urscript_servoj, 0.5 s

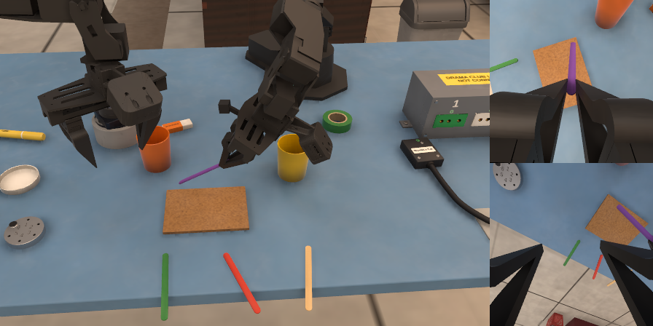R joints 62 14 81 -2 86 61, 271 -98 974, 3 -3 -100, 0 100 -3, 66. L joints 47 25 84 31 73 73, 303 59 897, -35 -34 -87, -59 80 -7, 8. Camera 747 -247 1346, -61 47 -64, 61 79 0
servoj([1.0753, 0.2474, 1.4120, -0.0420, 1.4951, 1.0732]) # right
rq_move(0) # right
servoj([0.8274, 0.4393, 1.4672, 0.5357, 1.2672, 1.2722]) # left
rq_move(222) # left

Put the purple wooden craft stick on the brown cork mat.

servoj([0.8003, 0.5066, 1.4263, 0.5874, 1.2709, 1.2202]) # left
rq_move(255) # left
